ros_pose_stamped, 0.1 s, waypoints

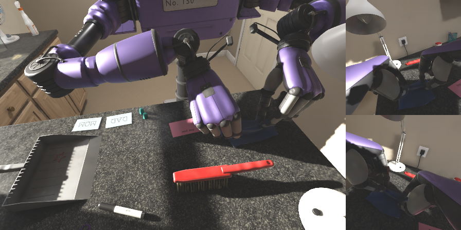R 707 34 937, 3 38 -93, 100 -1 3, 0, tips 27 69 215, 29 98 217, 12 79 109, -18 75 98, -39 73 89. L 711 135 979, 15 -38 -91, -99 1 -16, 0, tips 28 -70 215, 29 -98 217, 11 -79 109, -17 -75 98, -38 -73 89. Camera 1068 -201 1423, -71 5 -70, 14 99 -7
right_pose: {position: {x: 0.7067, y: 0.0337, z: 0.9374}, orientation: {x: -0.695, y: -0.693, z: -0.148, w: 0.124}}
right_gripper: {position: 0.0000}
right_thumb: {thumb_x: 0.0275, thumb_y: 0.0691, thumb_z: 0.2151}
right_index: {index_x: 0.0286, index_y: 0.0985, index_z: 0.2174}
right_middle: {middle_x: 0.0116, middle_y: 0.0786, middle_z: 0.1095}
right_ring: {ring_x: -0.0177, ring_y: 0.0748, ring_z: 0.0978}
right_little: {little_x: -0.0386, little_y: 0.0732, little_z: 0.0887}
left_pose: {position: {x: 0.7111, y: 0.1355, z: 0.9794}, orientation: {x: 0.677, y: -0.706, z: 0.192, w: 0.079}}
left_gripper: {position: 0.0000}
left_thumb: {thumb_x: 0.0278, thumb_y: -0.0697, thumb_z: 0.2149}
left_index: {index_x: 0.0286, index_y: -0.0976, index_z: 0.2174}
left_middle: {middle_x: 0.0113, middle_y: -0.0788, middle_z: 0.1094}
left_ring: {ring_x: -0.0175, ring_y: -0.0753, ring_z: 0.0981}
left_little: {little_x: -0.0385, little_y: -0.0735, little_z: 0.0893}

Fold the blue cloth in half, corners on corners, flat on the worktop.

right_pose: {position: {x: 0.7209, y: 0.0264, z: 0.9874}, orientation: {x: -0.671, y: -0.703, z: -0.232, w: 0.028}}
right_thumb: {thumb_x: 0.0279, thumb_y: 0.0791, thumb_z: 0.2119}
right_index: {index_x: 0.0301, index_y: 0.0892, index_z: 0.2140}
right_middle: {middle_x: 0.0115, middle_y: 0.0787, middle_z: 0.1095}
right_ring: {ring_x: -0.0174, ring_y: 0.0749, ring_z: 0.0975}
right_little: {little_x: -0.0375, little_y: 0.0727, little_z: 0.0890}
left_pose: {position: {x: 0.7303, y: 0.1275, z: 0.9944}, orientation: {x: 0.653, y: -0.712, z: 0.260, w: 0.006}}
left_thumb: {thumb_x: 0.0280, thumb_y: -0.0782, thumb_z: 0.2121}
left_index: {index_x: 0.0299, index_y: -0.0883, index_z: 0.2142}
left_middle: {middle_x: 0.0112, middle_y: -0.0789, middle_z: 0.1095}
left_ring: {ring_x: -0.0174, ring_y: -0.0748, ring_z: 0.0987}
left_little: {little_x: -0.0376, little_y: -0.0734, little_z: 0.0894}
